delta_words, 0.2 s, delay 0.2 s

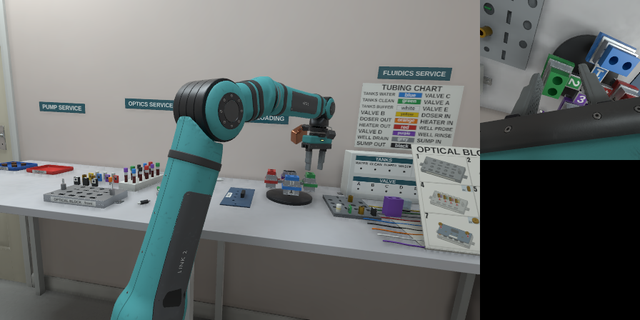R 298 166 907, -1 100 0, -90 -1 -44, 52. Base. Camera 312, 1 17 99, 100 -5 0

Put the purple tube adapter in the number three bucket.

R right 133 down 14 near 52 ccw 36 tipright 1 B500500500
